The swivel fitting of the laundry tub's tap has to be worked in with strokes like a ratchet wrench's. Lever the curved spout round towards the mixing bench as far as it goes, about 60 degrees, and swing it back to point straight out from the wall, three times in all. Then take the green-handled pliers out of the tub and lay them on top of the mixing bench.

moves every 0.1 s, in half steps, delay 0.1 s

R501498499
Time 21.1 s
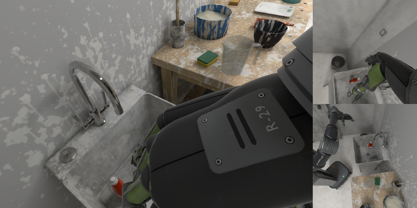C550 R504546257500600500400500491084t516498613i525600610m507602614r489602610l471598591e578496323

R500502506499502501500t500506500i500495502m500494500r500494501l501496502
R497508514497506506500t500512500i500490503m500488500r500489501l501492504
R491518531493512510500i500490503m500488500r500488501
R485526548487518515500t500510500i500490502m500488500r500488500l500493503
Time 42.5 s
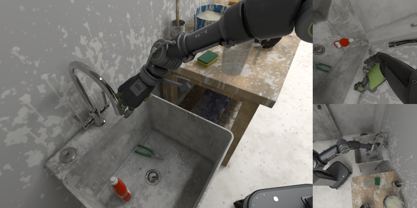C550 R472612344477589538425508434069t516507613i525591612m507593614r489593611l472591594e558528317

Rt500493500i495508497m499462469r499454475l502462495
Rt500493500i495506498m500473463r500462458l503455476
Ri496505498m501487471r500481460l502469462
Rm500496488r501496477l501489470
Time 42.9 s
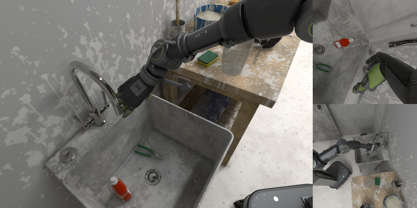C550 R472612344477589538425509434060t516499614i519598610m506553581r488547580l474547583e558528317

Rm501498494r500500491l500501485
Rm500499497r501500496l500501495
R501504499t500506500i499495502
R503514500t500510498i499492501
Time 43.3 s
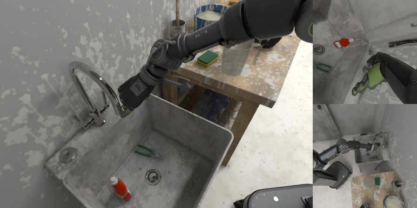C550 R472612344477589538425509434061t516498614i517600609m506550572r488546565l474544560e558528317

R504530499t500511494i500490496
R503546497t501509492i502490491
R504548496t502510488i501496494
R504538499t501504493i501497494
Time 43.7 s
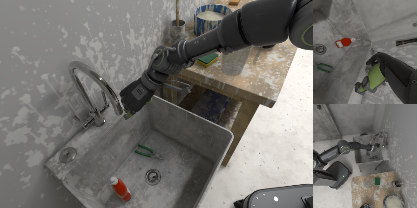C550 R472620344477589538425509434041t517511608i518586605m506550571r488546564l474544559e558535318

R503520497500500500500t501504494i501498495
R501508499t500501501i500497499m500500499l500500499
R501500499t501510499i501491499m500500498r500500498l500500498
Rt500502500i500498500m500500499r500500499l500500499
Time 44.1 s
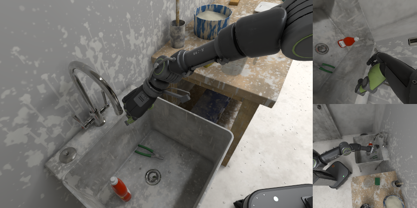C550 R472624344477589538425509434034t518516602i518583601m506550571r488546564l474544558e557538318

Rt500508498i501493498m500500498r500500498l500500499
R501500499t500511496i501491497m500500497r500500498l500500498
R501506499t501512496i502490497l501500498e500510503
R503516497t500494497i499507498m500500502r500500502l500500501e500518503
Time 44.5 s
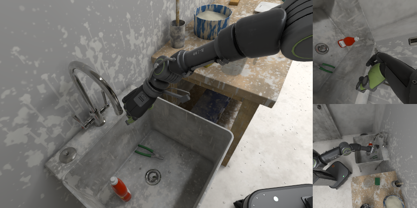C550 R472625344477589538425509434019t518527600i520573598m506550568r488546561l474544556e558538318

R501528499t500488500i499512500e501530501
R501538499e501540501
R501546499t500494501l500500501e501548501
R503554497e500556500
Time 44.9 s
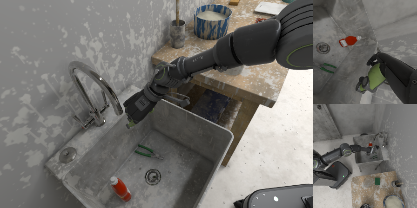C550 R472630344477589538425509434031t518519599i519582598m506550570r488546564l474544557e558543319

R501552499e500556500
R501550499e500554500
R501544499e500548500
R501544499e501548501
